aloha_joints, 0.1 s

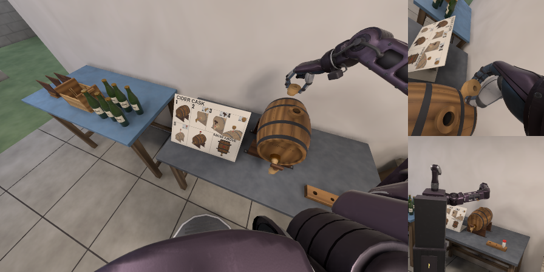R joints 118 74 -115 77 -70 58 145, 520 -431 419, 8 -11 -99, 86 51 1, 34, tips 13 15 105, 20 62 105, 5 62 105, -8 35 47, -19 36 42. Torso joints 782. Base. Camera 117 -14 734, 58 -9 -81, -15 -99 0
[2.063, 1.287, -2.009, 1.352, -1.218, 1.012, 2.537, 0.43, 0.013, 0.015, 0.105, 0.020, 0.062, 0.105, 0.005, 0.062, 0.105, -0.008, 0.035, 0.047, -0.019, 0.036, 0.042, 0.782, 0.000, 0.000, 0.000]

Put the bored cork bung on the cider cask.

[2.054, 1.277, -2.010, 1.334, -1.208, 1.009, 2.526, 0.24, 0.015, 0.033, 0.101, 0.019, 0.052, 0.103, 0.005, 0.054, 0.102, -0.008, 0.036, 0.047, -0.018, 0.036, 0.042, 0.782, -0.022, 0.010, -0.049]
